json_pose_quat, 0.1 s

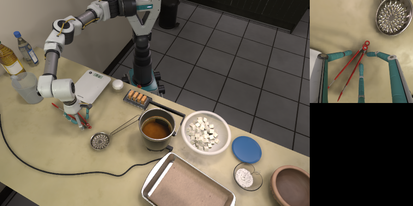R 694 -458 17, 0 0 -100, 66 -75 0, 50, tips 0 -42 199, 24 13 199, -23 13 199. Base. Camera 1333 -242 1040, -55 15 -82, 22 97 3
{"arm": {"position": [0.694, -0.458, 0.017], "rotation": [0.000, 0.936, 0.352, -0.001], "gripper": 0.050, "thumb": [0.000, -0.042, 0.199], "index": [0.024, 0.013, 0.199], "middle": [-0.023, 0.013, 0.199]}, "base": [0.000, 0.000, 0.000]}

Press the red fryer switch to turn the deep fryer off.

{"arm": {"gripper": 0.081, "thumb": [0.000, -0.056, 0.199], "index": [0.039, 0.022, 0.199], "middle": [-0.039, 0.022, 0.199]}}
